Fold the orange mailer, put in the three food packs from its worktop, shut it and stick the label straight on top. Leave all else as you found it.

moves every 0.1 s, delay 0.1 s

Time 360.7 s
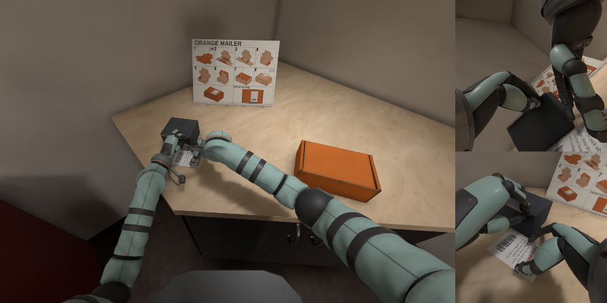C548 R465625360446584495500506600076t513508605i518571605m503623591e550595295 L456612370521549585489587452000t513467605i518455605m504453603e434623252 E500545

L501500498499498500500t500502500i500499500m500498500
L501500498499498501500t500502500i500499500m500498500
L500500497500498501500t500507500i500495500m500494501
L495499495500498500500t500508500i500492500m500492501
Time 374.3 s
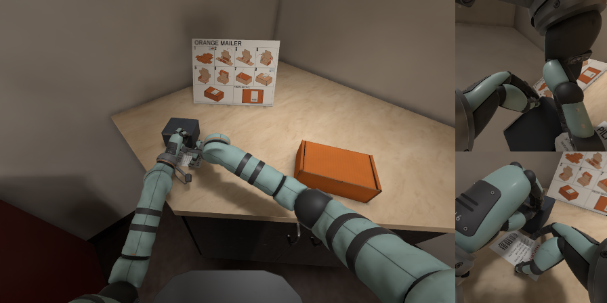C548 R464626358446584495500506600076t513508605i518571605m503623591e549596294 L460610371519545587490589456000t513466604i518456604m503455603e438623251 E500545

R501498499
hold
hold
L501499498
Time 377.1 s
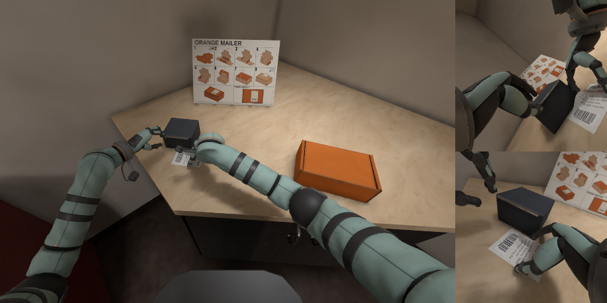C548 R463626359452587499507505600076t513508605i518571605m503623591e545595295 L437606361533576556455565439018t513476604i518446605m503445605e399610256 E500545

R498498498501503496500 L481492499488512507500
R498498498500504496500 L480492499488512507500
R498498499500504496500e491492503 L480492498489512507500
R499497499500503496500 L482492498490511506500
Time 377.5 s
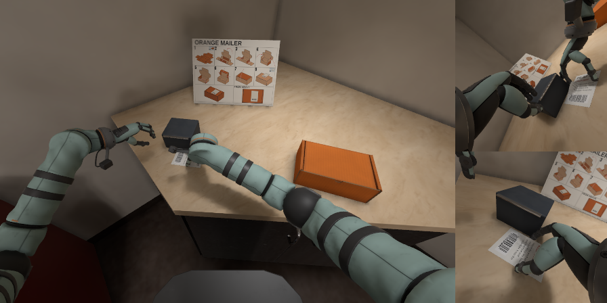C548 R462626358456590501512504599076t513508605i518571605m503623591e542594294 L429604360533587538439550438019t513476604i518445605m503445605e389599261 E500545

R500497499500502497500 L490494499494506504500
L498497499498502501500
R501498498
hold
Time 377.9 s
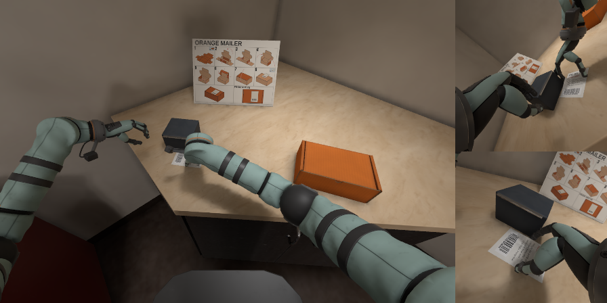C548 R462626359460591503515504599076t513508605i518571605m503623591e540592295 L425603360532590528432543440019t513476604i518445605m503445605e385592266 E500545

hold
hold
R501499499501500500500t500514500i500494500m500461514
R500499500502500500500i500489500m500456514
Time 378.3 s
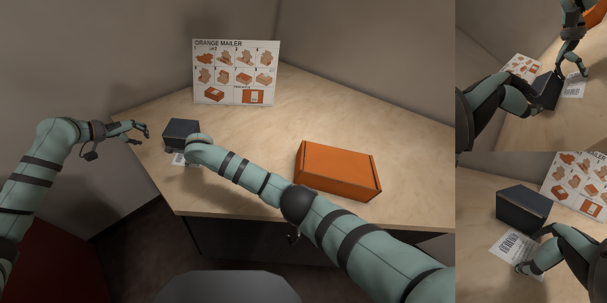C548 R462626358460591503515504599075t513508605i518570605m503621592e540592295 L425603360532590528432543440019t513476604i518445605m503445605e385592266 E500545

R500499501503500500500i500488500m500464508
R500498501i500495500
R499499501502499500500i500495500m501487501
R500499502503500500500i500497500m500488500
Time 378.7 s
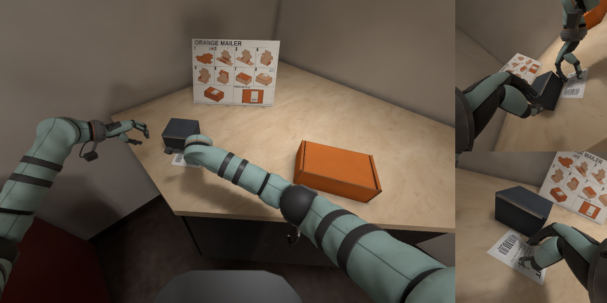C548 R461626360460591506515500599035t513522605i518559605m503579605e540592295 L425603360532590528432543440019t513476604i518445605m503445605e385592266 E500545

R501498502503500500500m500488500
R501498502502500500500m501488500
R500499502502500500500m501488500
R500499501502500500500t500503499i500498500m500501500
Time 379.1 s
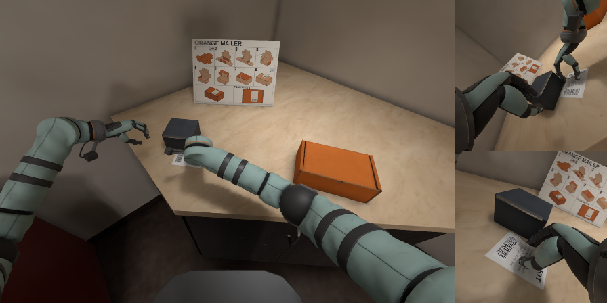C548 R461626361460591509515497599026t513522605i518557605m503564605e540592295 L425603360532590528432543440019t513476604i518445605m503445605e385592266 E500545

Rt501511497i500493498m500501499
Rt500499500i500501500m500497500
R502498500t500501500i500499500m500498500
Rt501506498i500496499m500496499
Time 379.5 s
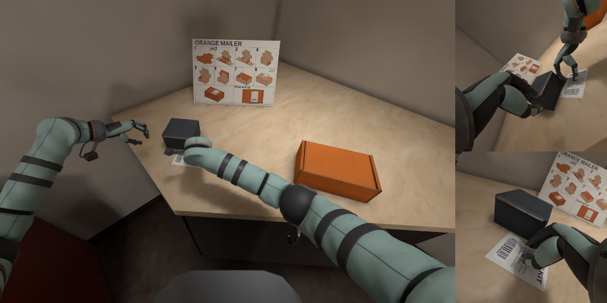C548 R461626362460591510515495599019t513526604i518554605m504560605e540592295 L425603360532590528432543440019t513476604i518445605m503445605e385592266 E500545

Rt500497500i500502500m500497500
Rt500495501
R500498499503500499500t499499502i500498501m500497501
R500498500506500499500t500502501i500497500m500496500
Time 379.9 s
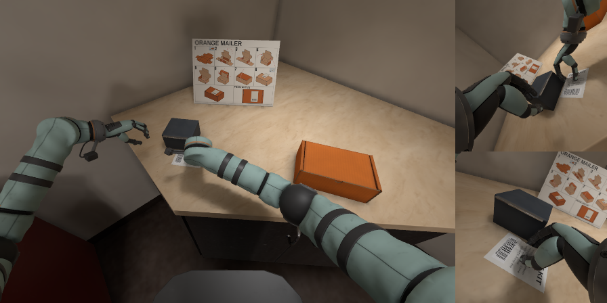C548 R461626362461591512515493599019t513524604i518555605m504557605e540592295 L425603360532590528432543440019t513476604i518445605m503445605e385592266 E500545

R499498500508500499500t500504500i500496500m500495500
R499498500509500499500t500505500i500495500m500495500e501500501
R499498500509500499500m500495500
R500498501509500499500t500504500i500495500m500495500
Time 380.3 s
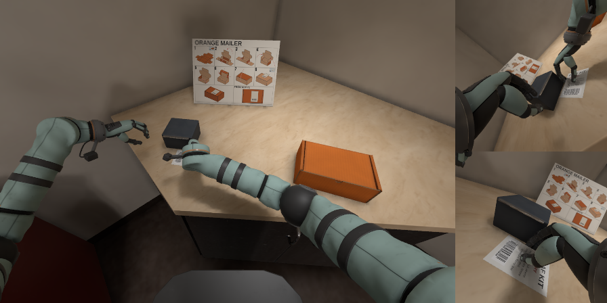C548 R460626363462590522515482597009t513529604i518550605m504551605e540592295 L425603360532590528432543440019t513476604i518445605m503445605e385592266 E500545

R500498500507500499500t500505500i500495500m500495500
Ri500495500m500495500
R501498499501500500500t500505500i500495500m500495500
Rt500504499i500497499m500499500
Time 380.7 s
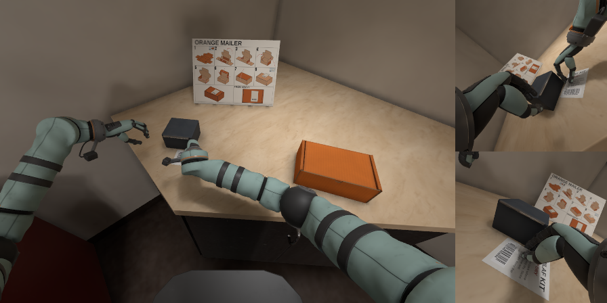C548 R460626363463588529514474596000t513533605i518545606m504545605e540593294 L425602360532590528432543440019t513476604i518445605m503445605e385592266 E500545

R501499499t501513495i499491496m500497498
Rt502521490i498487493m500494496
Rt503522488i498485492m500493496
Rt503522489i500483492m501492496
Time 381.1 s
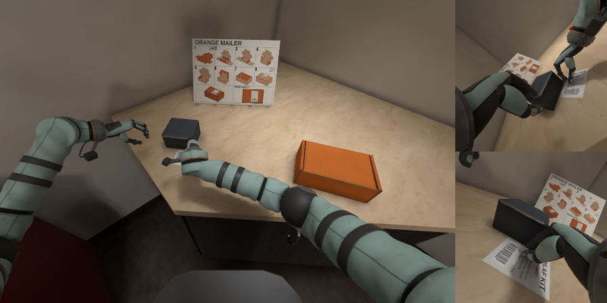C548 R460626363463588529514474596000t512536604i515544605m503544605e540593294 L425603360532590528432543440019t513476604i518445605m503445605e385592266 E500545

hold
hold
hold
R501496499
R501495498
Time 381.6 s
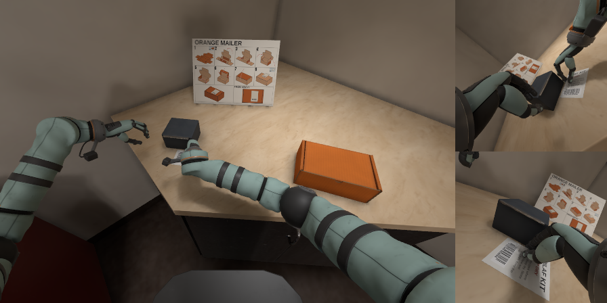C548 R460626363463588529514474596000t513536604i517543605m504544605e540593294 L425602360532590528432543440019t513476604i518445605m503445605e385592266 E500545

R501494498
R501493498
hold
R501493497
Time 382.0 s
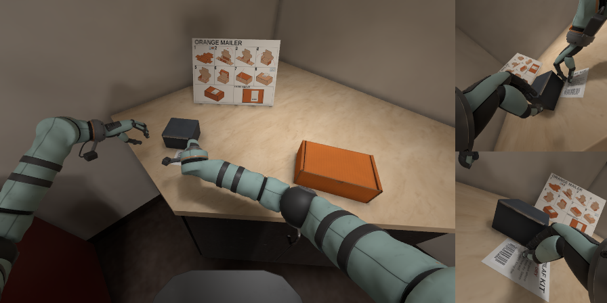C548 R460626363464588529514474596000t513536604i517543605m504543605e540593294 L425603360532590528432543440019t513476604i518445605m503445605e385591265 E500545

hold
hold
R501492497
R502491496
